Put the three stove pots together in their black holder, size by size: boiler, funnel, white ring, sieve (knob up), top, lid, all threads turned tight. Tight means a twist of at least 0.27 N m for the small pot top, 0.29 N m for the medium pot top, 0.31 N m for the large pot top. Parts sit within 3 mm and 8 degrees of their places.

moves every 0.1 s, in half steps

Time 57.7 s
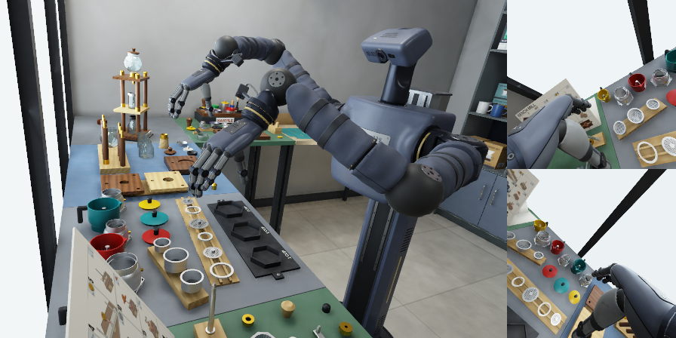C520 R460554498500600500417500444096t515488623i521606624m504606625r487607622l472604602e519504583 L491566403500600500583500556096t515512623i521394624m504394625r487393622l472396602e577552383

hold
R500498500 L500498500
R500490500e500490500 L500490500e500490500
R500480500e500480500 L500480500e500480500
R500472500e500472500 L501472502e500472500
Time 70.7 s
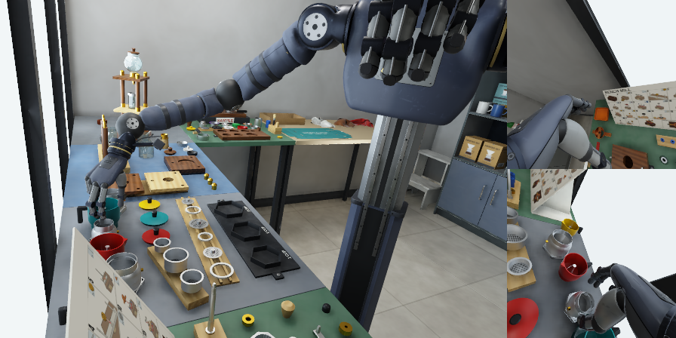C520 R418609441500600500467500406059t515509624i524584625m506584625r490540566l478539560e486538508 L530500324500600500549500587096t515512623i521394624m504394625r487393622l472396602e616486343

R470518498500518500500
R479522497500514500500
R489514498
hold
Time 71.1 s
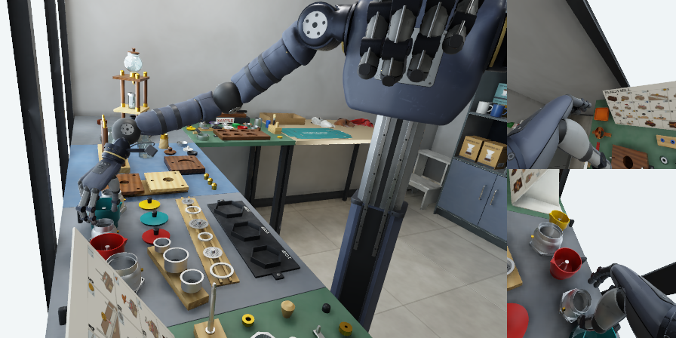C520 R414613441501600500459501409059t515509624i524584625m506584625r490540566l478539560e485540503 L530500324500600500549500587096t515512623i521394624m504394625r487393622l472396602e616486343

hold
hold
R500516500
R500532500
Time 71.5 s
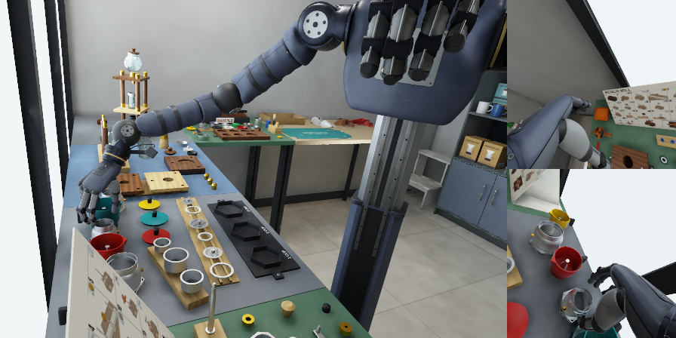C520 R415615441501600500459500409059t515509624i524584625m506584625r490540566l478539560e485540502 L530500324500600500549500587096t515512623i521394624m504394625r487393622l472396602e616486343

R502536499
R502528499
R501514502
hold
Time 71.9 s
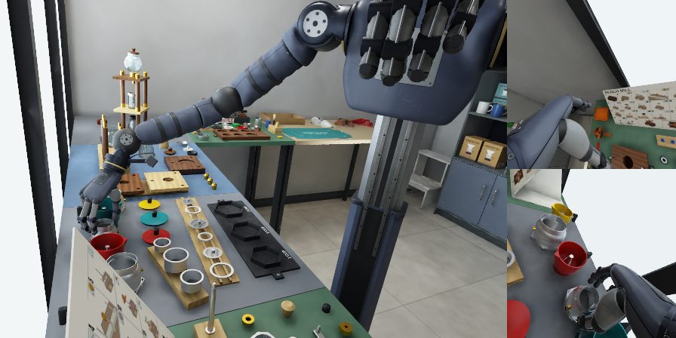C520 R415620441501600500459501409059t515509624i524584625m506584625r490540566l478539560e486542499 L530500324500600500549500587096t515512623i521394624m504394625r487393622l472396602e616486343

R500500500
hold
Rt500505500i500496500m500496500
Rt500512500i500488500m500488500
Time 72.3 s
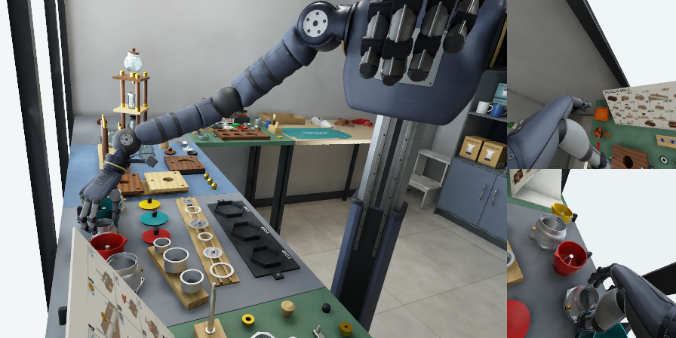C520 R415620441500600500459500409055t515511624i524582625m506582625r490540566l478539560e486542499 L530500324500600500549500587096t515512623i521394624m504394625r487393622l472396602e616486343

Rt500512500i500488500m500488500
Rt500511500i500489500m500489500
Rt500503499i500499499m500498499
Rt501513498i499495499m500495498r500501498l500500498
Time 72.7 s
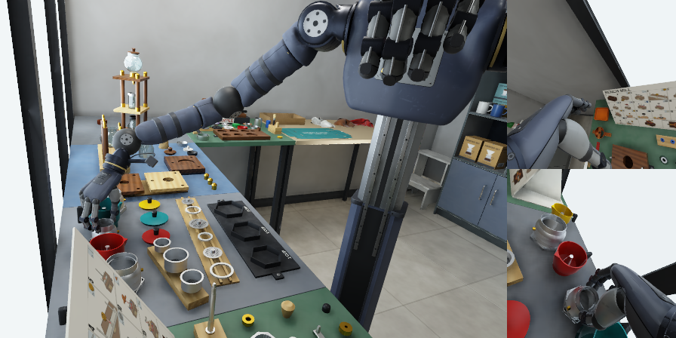C520 R415620441500600500459500409043t515516625i524574625m506574626r490540566l478539560e486542499 L530500324500600500549500587096t515512623i521394624m504394625r487393622l472396602e616486343

Rt502524494i499491497m500491496r500500497l501500497
Rt502526494i499488498m500488496
R500492500t502527493i499486497m500486496r500500497l501501497
R503464501498502501500r500500497
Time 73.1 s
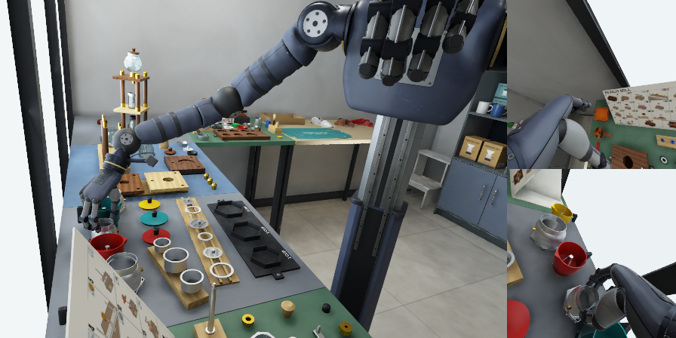C520 R415619441500600500459500409040t515519624i525574625m506574625r490540562l479540556e486542499 L530500324500600500549500587096t515512623i521394624m504394625r487393622l472396602e616486343

R510434501i498486497l501500498
R534420501r500500497l500500498
R562424499
R589450496r500501497l500500498
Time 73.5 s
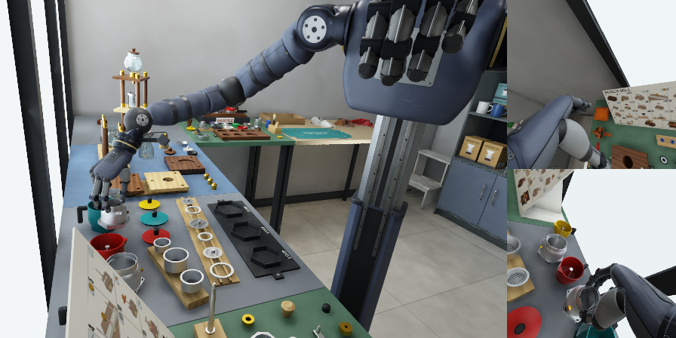C520 R424603441499600500458500409040t515519624i524574625m506574625r490540559l479540554e488536514 L530500324500600500549500587096t515512623i521394624m504394625r487393622l472396602e616486343

R605480495500498500500
R611498493r500501498l500501498
R611504493
R610508496
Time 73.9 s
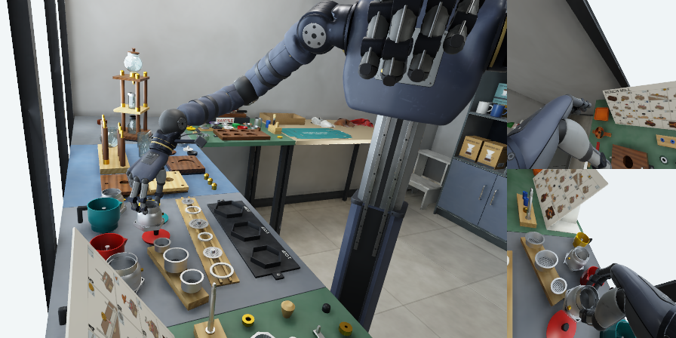C520 R448603440499600500459500409040t515519624i524574625m506574625r490541557l478541552e497536526 L530500324500600500549500587096t515512623i521394624m504394625r487393622l472396602e616486343

R610510496r500501499l500501499
R610510496
R610508496
R610508496t503526493r499502499
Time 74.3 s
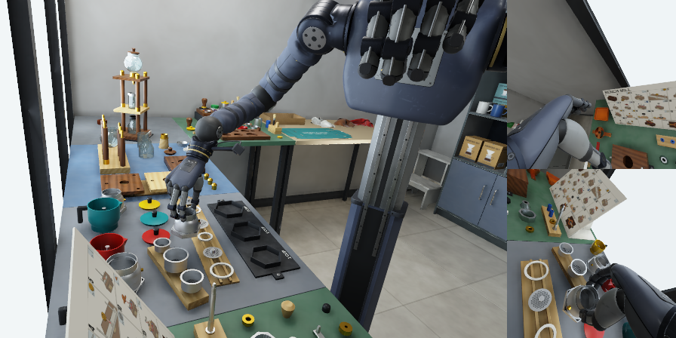C520 R472605439499600500459499409040t515519624i524574625m506574625r490542556l478542551e513541532 L530500324500600500549500587096t515512623i521394624m504394625r487393622l472396602e616486343

R610508496
R610508496
R610508496
R610510496
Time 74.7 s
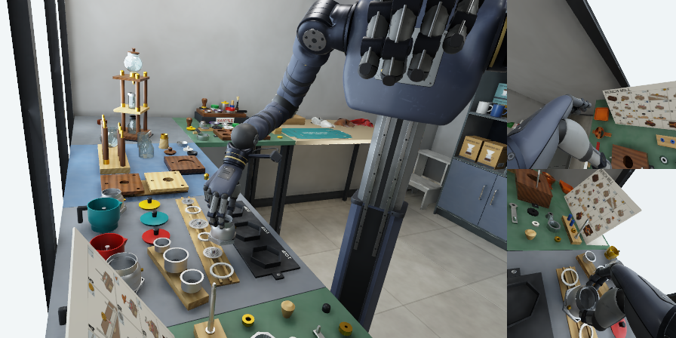C520 R496606438499600500459499409040t515519624i524574625m506574625r490543555l478542551e532545534 L530500324500600500549500587096t515512623i521394624m504394625r487393622l472396602e616486343

R610510496
R608512495
R600514495
R580522497e552492499
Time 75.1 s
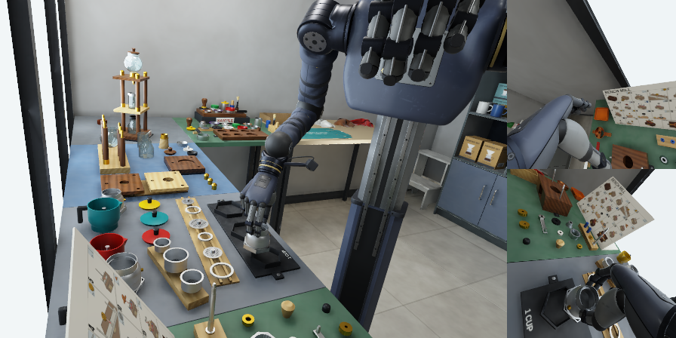C520 R518609437499600500459499409040t515519624i524574625m506574625r490543555l478542551e553546533 L530500324500600500549500587096t515512623i521394624m504394625r487393622l472396602e616486343

R554526498e517492503
R526520499e499496503
hold
R498500501
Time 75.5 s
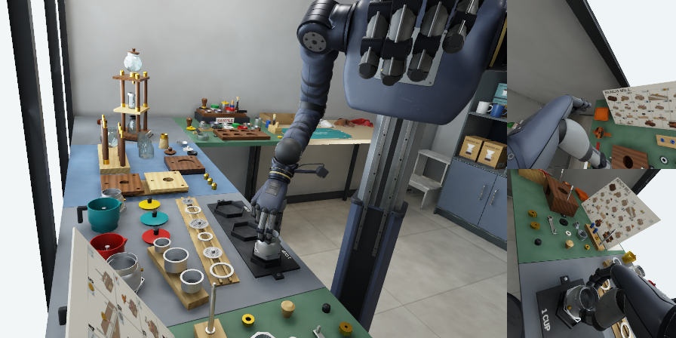C520 R524613437499600500459500409040t515519624i524574625m506574625r490543555l478542551e555545534 L530500324500600500549500587096t515512623i521394624m504394625r487393622l472396602e616486343

hold
hold
R499502503502502499500
R499506506e492498503
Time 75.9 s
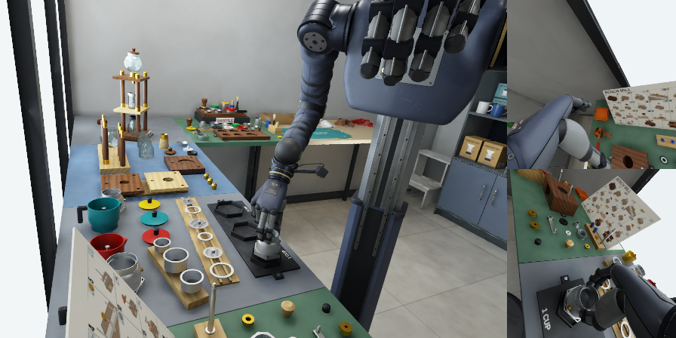C520 R523613437500600500459500409040t515519624i524574625m506574625r490543555l478542551e555545534 L530500324500600500549500587096t515512623i521394624m504394625r487393622l472396602e616486343

R501508504500502500500e487498506
R499510503e486498504
R501510502e493500500
R500508500e497502499
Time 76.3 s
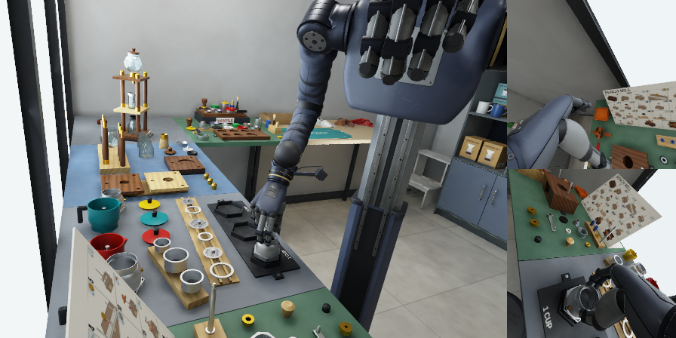C520 R523615438500600500458500409040t515519624i524574625m506574625r490543555l478542551e553544534 L530500324500600500549500587096t515512623i521394624m504394625r487393622l472396602e616485343

R500508500e499504498
R500508500e501502497
R500508500e501502497
R500510500e501502497
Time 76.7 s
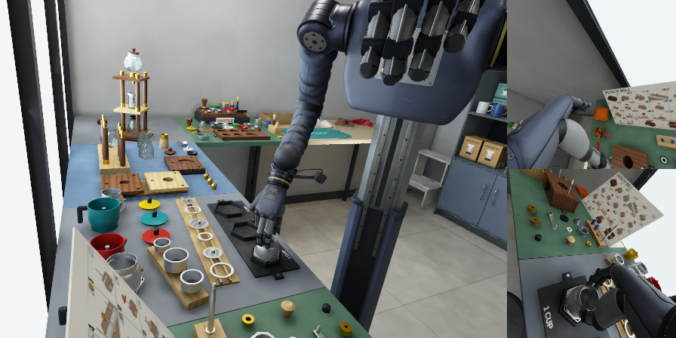C520 R523617438500600500458500409040t515519624i524574625m506574625r490543555l478542551e553545534 L530500324500600500549500587096t515512623i521394624m504394625r487393622l472396602e616486343

R500510500e501502497
R500508500e501502497
Re500502500
R500500500
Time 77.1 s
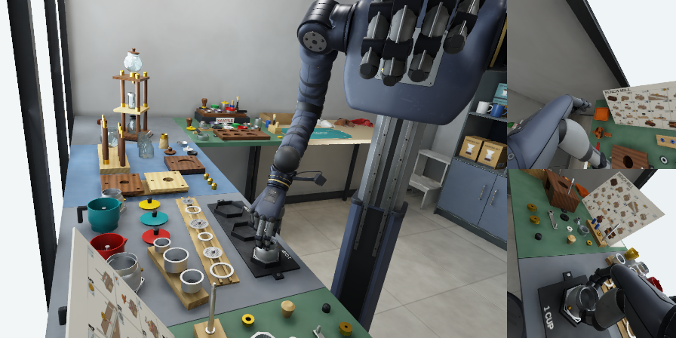C520 R523619438500600500458500409040t515519624i524574625m506574625r490543555l478542551e553546533 L530500324500600500549500587096t515512623i521394624m504394625r487393622l472396602e616486343

R501500502
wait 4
Rt502523494i498487497m500488496
Rt501511498i499494499m500494498
Rt500499500i500501500m500501500
Rt500499500i500502500m500502500
Rt500498500i500503500m500503500
Rt500497500i500504500m500504500
R500498500t500495500i500505500m500505500r500499502l500499501
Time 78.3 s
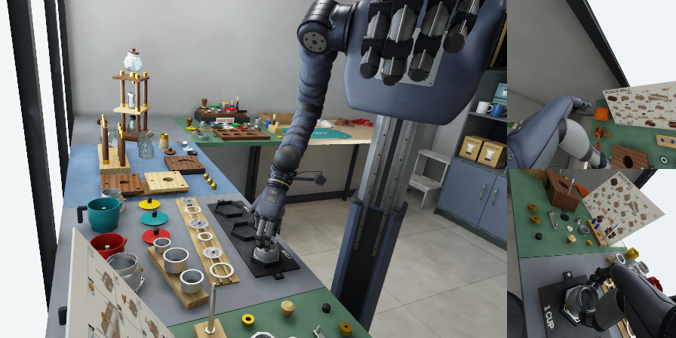C520 R523619438500600500458500409047t515515624i524577625m506578625r490543555l478542551e553545533 L530500324500600500549500587096t515512623i521394624m504394625r487393622l472396602e616486343

Rt500496500r500498506l500499503
Rt500498500i499502500m500502500r500498504
Rr501497504l501498506
Rt500501500r501498504l501500503
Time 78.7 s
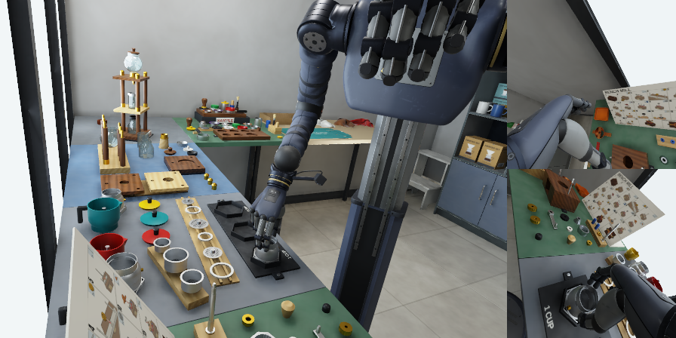C520 R523618438500600500458500409054t515512624i524581625m506581625r490541560l478540555e553545534 L530500324500600500549500587096t515512623i521394624m504394625r487393622l472396602e616486343

Rl500500503
Rr500500502l500500502
R494482499r499501503l501499503
R489456498l501499502
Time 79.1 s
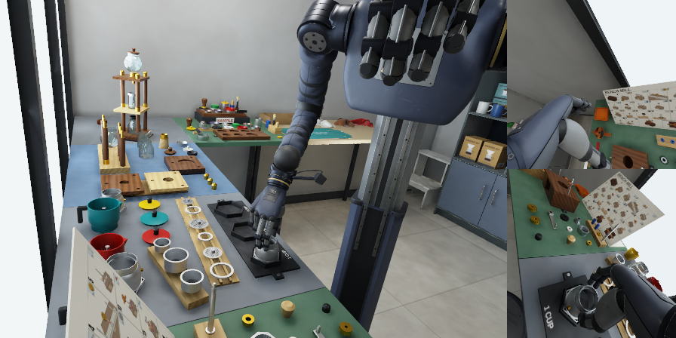C520 R523617438500600500458500409053t515513624i524581625m506581625r490540564l478539558e552545534 L530500324500600500549500587096t515512623i521394624m504394625r487393622l472396602e616486343

R461452495500494500500
R428464490500490500500
R407480488499488498500
R400492488499486498500
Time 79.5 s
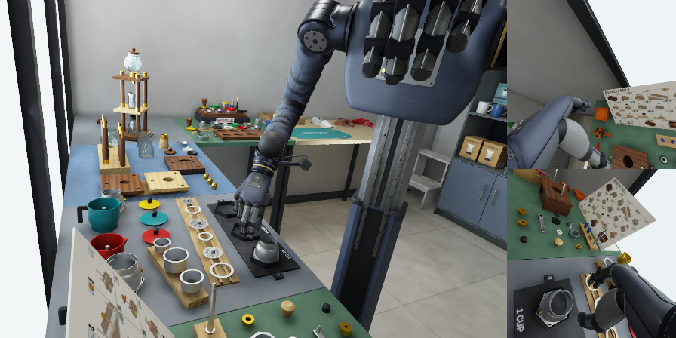C520 R510609436500600500463500407053t515513624i524581625m506581625r490540566l479539560e534544535 L530500324500600500549500587096t515512623i521394624m504394625r487393622l472396602e616486343

R399498486500486500500
R402500487500486500500
R403498488500486500500
R403498488500486500500
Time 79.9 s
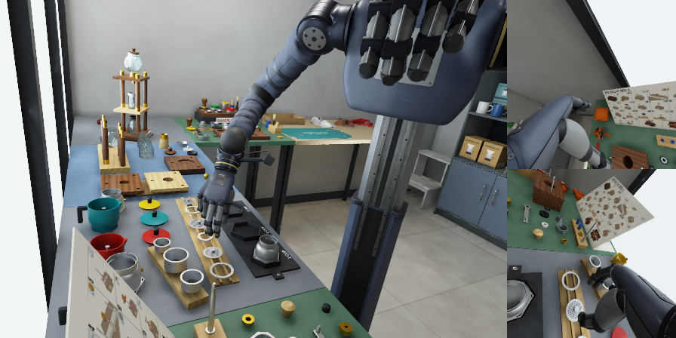C520 R491609434500600500473500404053t515513624i524581625m506581625r490540566l479539560e508538532 L530500324500600500549500587096t515512623i521394624m504394625r487393622l472396602e616486343

R402500487500486500500
R402502487498486501500
R406508489498486501500
R408514489500488500500e440470454
